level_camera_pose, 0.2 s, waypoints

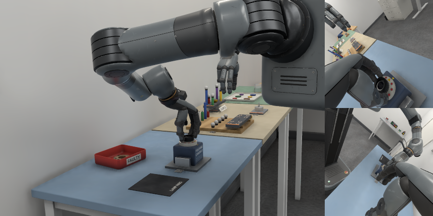R 245 207 1411, -1 100 -1, -45 -2 -89, 72, tips 16 2 124, 28 91 125, 6 91 125, -13 40 66. L 68 321 1189, 1 100 1, -68 1 -73, 37, tips 17 -20 124, 26 -74 125, 6 -74 125, -13 -40 66. Base. Camera 420, -1 19 98, 100 4 0
R561552603499600499455498411072t500500500i500500500m500500500r500500500 L517580547501600501432501427037t500500500i500500500m500500500r500500500 B500500500

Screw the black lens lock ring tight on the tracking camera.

R561552603500600500456499410073t500499500 L517581547501600501419501442020t502488498i499504500m500504498r500500498
